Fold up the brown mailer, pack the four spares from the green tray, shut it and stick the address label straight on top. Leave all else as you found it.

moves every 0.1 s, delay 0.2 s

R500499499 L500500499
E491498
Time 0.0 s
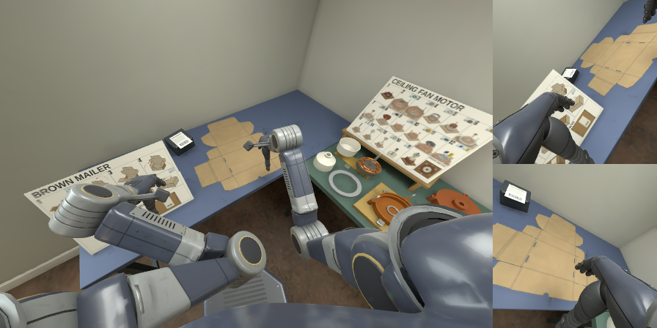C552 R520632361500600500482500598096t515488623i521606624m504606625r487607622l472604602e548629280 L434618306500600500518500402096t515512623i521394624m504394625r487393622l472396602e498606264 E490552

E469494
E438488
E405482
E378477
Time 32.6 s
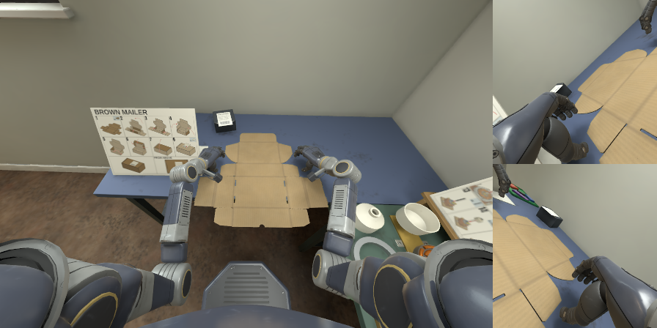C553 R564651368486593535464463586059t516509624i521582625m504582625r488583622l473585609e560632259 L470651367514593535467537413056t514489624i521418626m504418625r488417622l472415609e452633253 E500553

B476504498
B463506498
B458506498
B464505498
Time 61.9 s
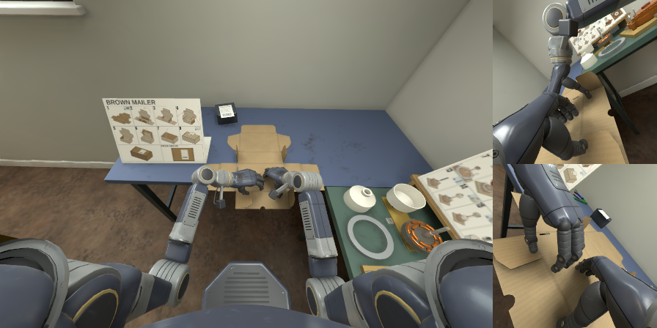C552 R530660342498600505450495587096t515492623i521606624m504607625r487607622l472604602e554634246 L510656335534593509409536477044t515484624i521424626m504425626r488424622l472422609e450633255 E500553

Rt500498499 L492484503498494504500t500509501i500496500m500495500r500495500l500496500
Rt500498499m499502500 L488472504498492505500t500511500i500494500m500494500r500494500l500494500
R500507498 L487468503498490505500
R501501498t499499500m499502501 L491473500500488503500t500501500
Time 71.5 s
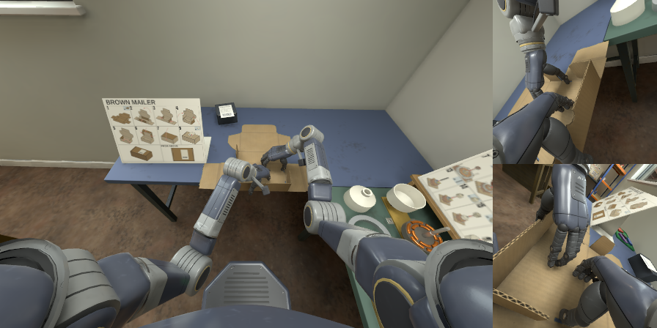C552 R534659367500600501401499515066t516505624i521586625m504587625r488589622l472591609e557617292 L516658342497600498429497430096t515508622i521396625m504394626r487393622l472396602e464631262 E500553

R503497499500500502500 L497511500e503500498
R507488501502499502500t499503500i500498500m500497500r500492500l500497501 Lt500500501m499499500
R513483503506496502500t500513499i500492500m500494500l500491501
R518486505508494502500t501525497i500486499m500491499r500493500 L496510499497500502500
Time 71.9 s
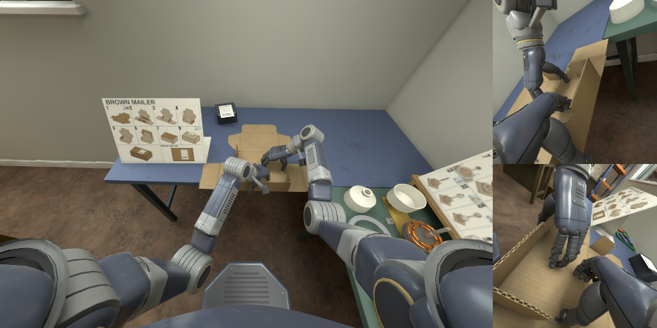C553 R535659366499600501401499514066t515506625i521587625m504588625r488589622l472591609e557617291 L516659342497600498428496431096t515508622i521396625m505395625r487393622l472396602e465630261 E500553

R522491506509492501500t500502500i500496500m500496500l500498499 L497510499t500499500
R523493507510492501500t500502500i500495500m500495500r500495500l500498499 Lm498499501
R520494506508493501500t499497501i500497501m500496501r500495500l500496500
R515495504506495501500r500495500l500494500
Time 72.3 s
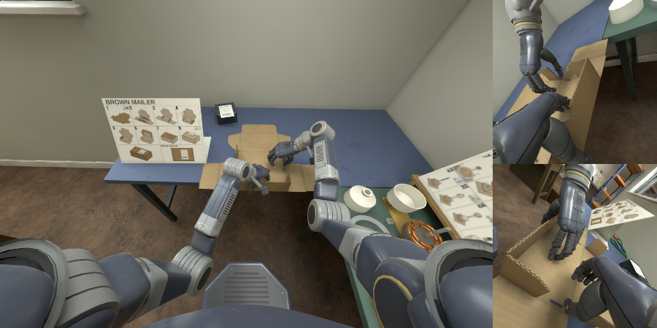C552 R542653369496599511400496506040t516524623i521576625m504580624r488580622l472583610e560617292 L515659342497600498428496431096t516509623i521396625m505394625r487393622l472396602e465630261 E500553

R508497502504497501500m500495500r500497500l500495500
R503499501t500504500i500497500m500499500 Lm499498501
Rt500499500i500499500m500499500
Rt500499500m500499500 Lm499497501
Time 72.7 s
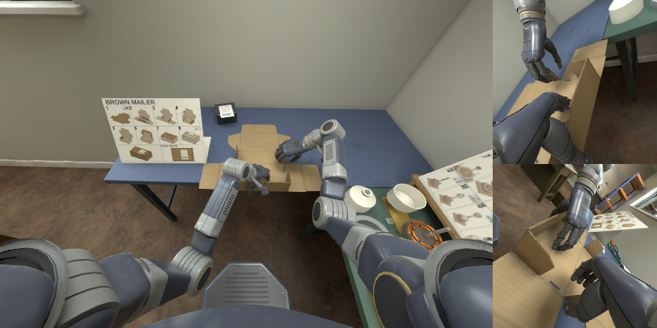C553 R549651371493598521400494498039t515520624i521574626m504576625r488575622l472577609e563616293 L515659342497600498428497431096t516508623i521396625m504394625r487393622l472396602e465631261 E500553

Ri500501500m500498500
Lm498497501
hold
R499501500
hold
Lm498496501
hold
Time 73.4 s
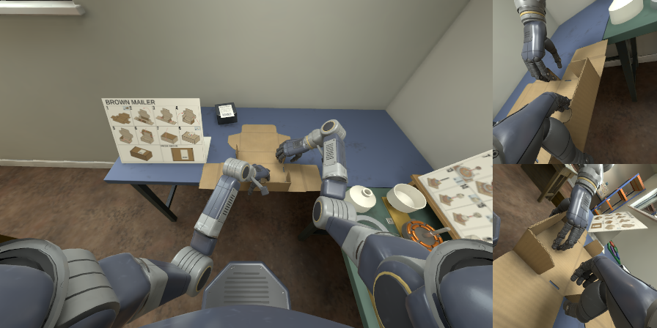C552 R549651371493598521400494498038t515520624i521573626m504573625r488574622l472576609e563616293 L516659342497600498428497431096t516509623i521396625m504394625r487393622l472396602e465631261 E500553

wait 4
Lm499495499
Lt499499500
hold
Lm498495500
hold
R500501504t500502500i500497500r500497500l500497500 L496511499
R500501509t501509499i500494499m500498500 L496513499
R500500516t500505500i500496500m500495500r500495500l500495500 L496514499
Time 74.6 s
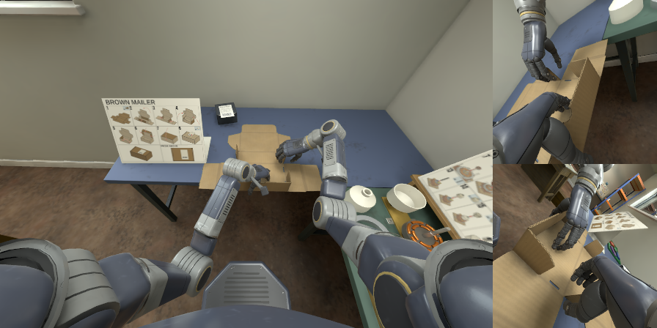C552 R549651371493598521400494498038t515520624i521573626m504573625r488574622l472576609e563616293 L515659342497600498428497431096t515508623i521396625m504394625r487393622l472396602e465631261 E500553

R499499523t500501500m500499500
R499500527t500504499i500496499m500498499r500495500l500495500
R500500527t500501500i500497500m500497500
R500500521t500503500i500495500m500496500r500494500l500495500
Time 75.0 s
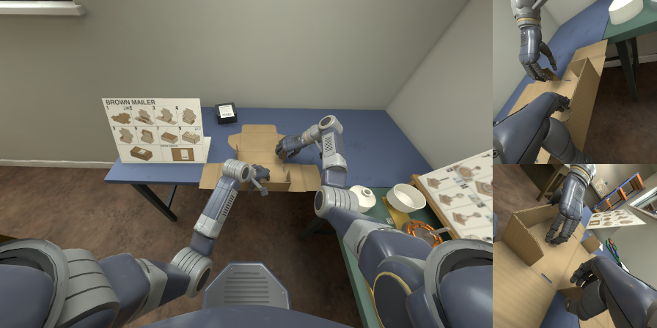C552 R549651379493598521400494497029t515525624i521568626m504570625r488569622l472571609e564610299 L515659342498600499428498431096t515508623i521396625m504394625r487393622l472396602e464631261 E500553

R500500511m500496501r500494500l500495500
R499500504t500503501i500495500m500495500r500494500l500495500 Lm499495501
R499500502i500495500m500495500r500494500l500495500
Rt500504500i500495500m500495500r500494500l500495500
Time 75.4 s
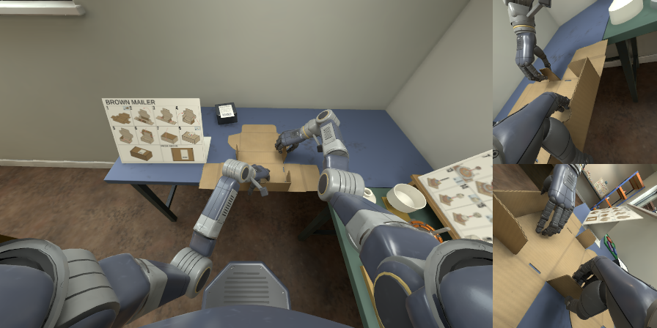C552 R549651386493598521400494497021t515528624i521563625m504566625r488562622l472565609e565600306 L515659342498600499428498431096t515508623i521396625m504394625r487393622l472396602e464631260 E500553

Rt500505500i500495500m500495500r500494499l500495500
Rt500505500i500494500m500495500r500494499l501495500
Rt500505500i500494500m500495500r500495500l501495500 Lm498494501
R499500500t499505500i500494500m500495500l500495500
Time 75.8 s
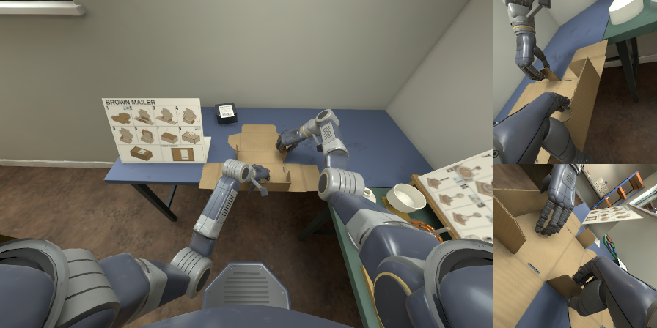C552 R548651387493598521400494497011t515533624i521557626m504560625r488555622l472559609e565599307 L515659342498600499428498431096t515508623i521396625m504394625r487393622l472396602e464631260 E500553

Rt499505500m500495500
R499497495503499500500t500502500m500495500l500498500 Lt500500501m498494500
R499493487508498500500t501508497i500494498m500499499r500496500l500496500
R499491479513498501500t502517494i499490496m500498498
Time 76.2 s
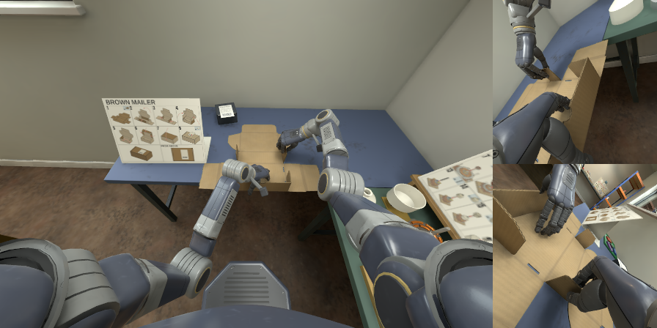C552 R548651387493597521400494497001t515537625i521552626m504554626r488551622l472553609e565599307 L515659342498600500428498431096t515508623i521396625m504394626r487393622l472396602e464631260 E500553

R500491473515498501500t503524490i499487494m500497497 Lt500499500
R500494468515498501500t504523490r501495498
R500499466515497500500t505524490i499486494m500496498l501499500
R499506467515497500500t506523490m501497499r501494497 Lm497493499
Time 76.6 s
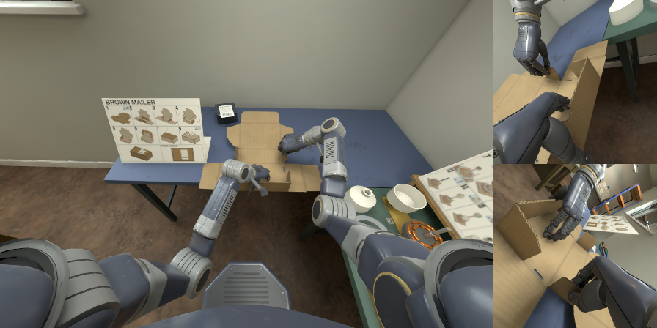C553 R548647378492591541400494493000t513538624i521551626m504551624r487550623l472550609e563615293 L515659342498600500428498431096t516508623i521396625m504394626r487393622l472396602e464631260 E500553

R499512468515498501500r501495498
R498517473512500500500t507524490
R497520482507503500500
R497521490502506500500t509524490
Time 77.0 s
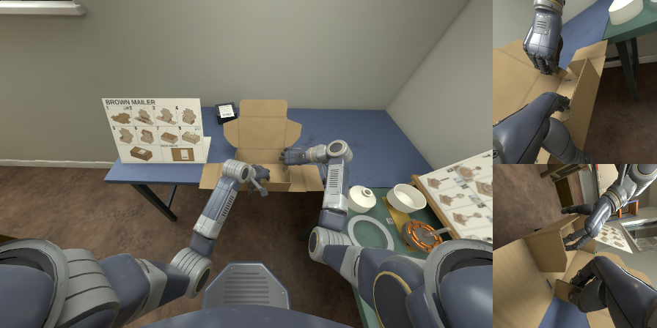C552 R548649366490578562401496489000t512538624i522551626m505551623r487549622l473549609e560628274 L515659342498600499428498431096t516508623i521396625m504393625r487393622l472396602e464631260 E500553

R497521496499506500500 Lt499499500
R498518499498505500500
R500514502
R500513503t505523491l500499500 Lm499497501
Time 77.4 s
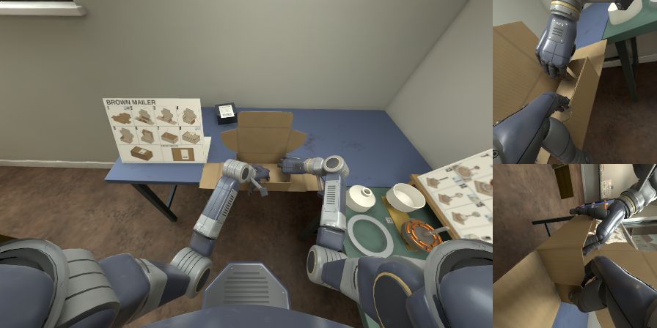C552 R547653363495574567400497496000t513539624i522551626m505551624r488549623l473549609e557632264 L515660343498600499428498431096t516508623i521396625m503392624r487393622l472396602e464631261 E500553

hold
Lm500498501
hold
Lm500498501
hold
Lm500499501
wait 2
R500515504496501501500 Lm500500501
R499518504497503501500
R498523504497505500500
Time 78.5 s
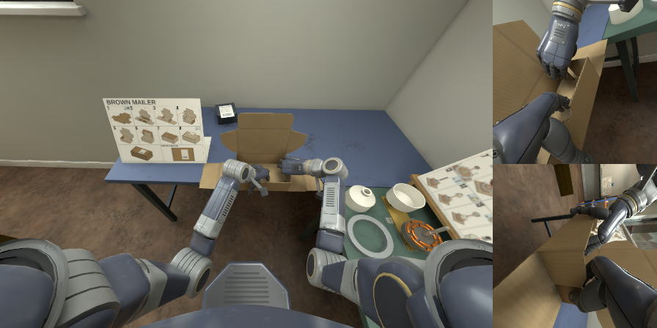C552 R547653363496573568400497498000t512539624i522551626m505551624r488550623l472549609e557632262 L515660343498600499428498431096t516508623i521396625m504392625r487393622l472396602e464631261 E500553

R498527504496506500500 Lm500501502
R498529504496506500500
R498530505495504500500 Lm501502502
R498530505 Lm501503501
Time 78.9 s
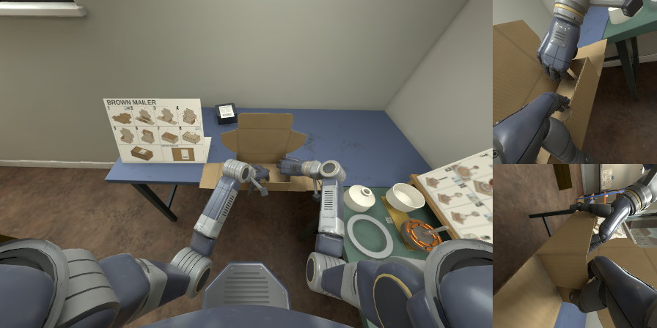C552 R546654364501572570400497504000t510538624i522550626m505551624r487550623l471549610e556633260 L515660343497600499428498430096t516508623i521396625m503391625r487393622l472396602e464631262 E500553

hold
R499525505495500501500 Lm501504501
Lm501504502
hold
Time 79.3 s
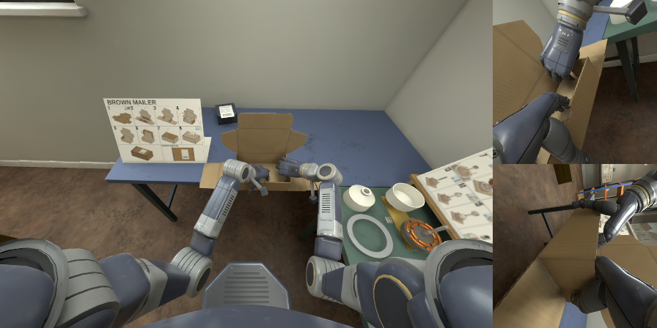C552 R546656364503572570400497508000t506537623i521549625m505550623r487550623l470550610e555633258 L515660343498600500428498430096t516508623i521396625m504392625r487393622l472396602e465631262 E500553

hold
hold
Lm501505502
hold
hold
Lm501506502
hold
hold
Lm501507502
hold
hold
hold
Lm501508502
hold
hold
hold
hold
Lm501509502
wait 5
Lm501510502
Lm501510502
Lm501510503
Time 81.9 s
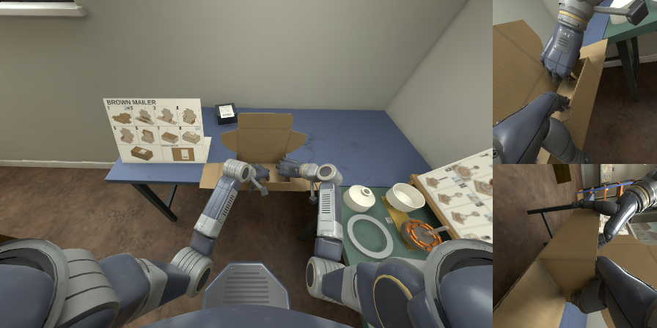C552 R546656364504571570400497509000t506537623i521549625m505550623r487550623l470550610e555633258 L515660343498600500428498430096t516508623i521396625m504393625r487393622l472396602e465631262 E500553

hold
hold
Lm501510502
hold
Lm501511502
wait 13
Lm501512501
hold
hold
hold
Lm501512502
hold
hold
hold
Lm501512503
hold
hold
Rt511522492i498489495r501495498
Rt510521493i498490496
Rt510520494 Lm501513502
Rt510519495i500491497m500499500r500496498
R499522505
Rt511518495
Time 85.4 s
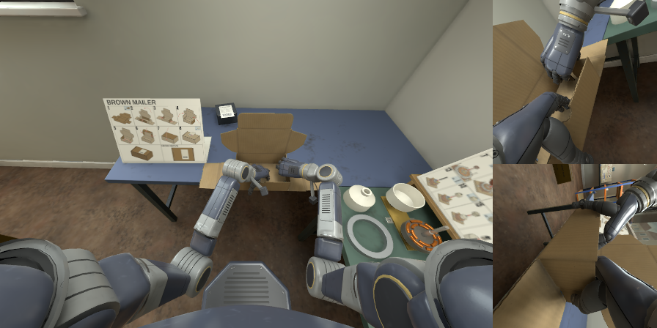C552 R546656364503572570400497509000t506537623i520549625m505550623r487550623l470550610e555633257 L515660343498600500428498430096t516508623i521396625m504393625r487393622l472396602e465631262 E500553

R500517503i500493497
Lm500512503
hold
Lt500499500
hold
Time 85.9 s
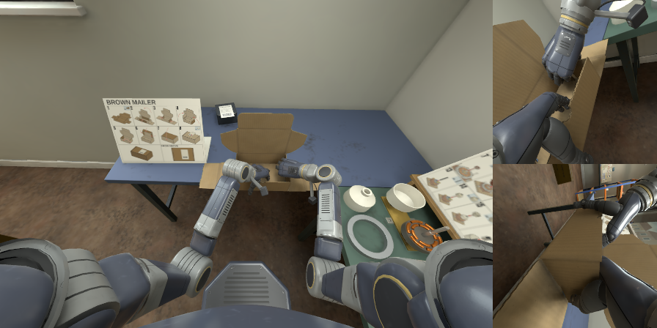C552 R545658364503572569400496509000t506535624i521547625m505550623r487549622l471549610e555633257 L516659343498600500428498431096t515508623i521396625m504394626r487393622l472396602e465631262 E500553

hold
hold
hold
Lm500511502
hold
hold
hold
Lm500511502
hold
hold
hold
hold
hold
hold
Lm500510501
hold
hold
hold
hold
hold
hold
Lm500510503
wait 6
Rt510518495i499494498m499500500
R500518503t510517495i499495498
Rt510516496
R500518503
Rm500501500
Rt510516496
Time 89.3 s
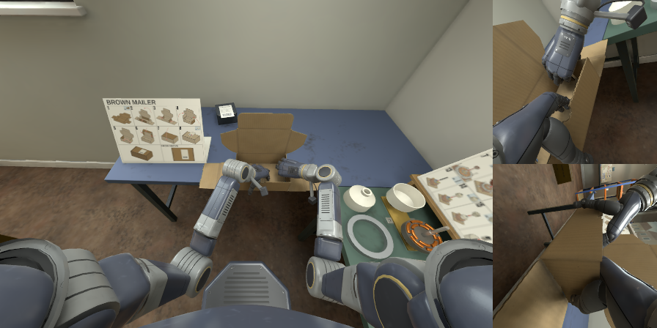C552 R545658364503572569400496509000t506535624i521547625m504550623r487549622l471549610e555633257 L516660343498600500428498431096t516507623i521396625m504394625r487393622l472396602e464631262 E500553

hold
hold
hold
hold
hold
hold
hold
hold
Lm501510502
hold
hold
hold
Lm500510502
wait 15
Lm500509502
Lt500497501i500502501m500514502r500504500l500503502
R499516502497502500500t511526491i499490496m501497499r501496498 L495511498494500503500t500498501i500501500m500512502r500502500l500501501
R497515501497505500500t513537483i498484492m501494497r502495498 L493509495t500497501i500502500m500515501r500504500l500502501
R496514501498505500500t513539481i497483491m501494497l502498499 L491505492493500502500i500501500m500516501
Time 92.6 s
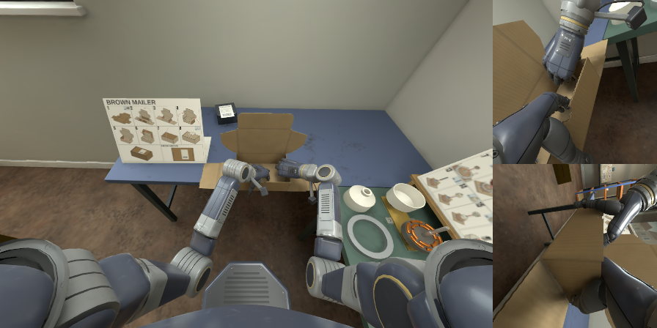C552 R545658364503572569400496508000t506535624i521547625m504551623r487549622l471549610e555633257 L516660343498600500428498431096t516507623i521396625m504394625r488394622l472396603e464631262 E500553

R497513501498503500500 L489500489492500502500t499497501i500502500m501517501r500503500l500501501
R497513500 L489497488492500501500m501513501
L491495490493500500500i500502500m500507500l500502501
L495495493495500500500i500504500m500496499r500504500
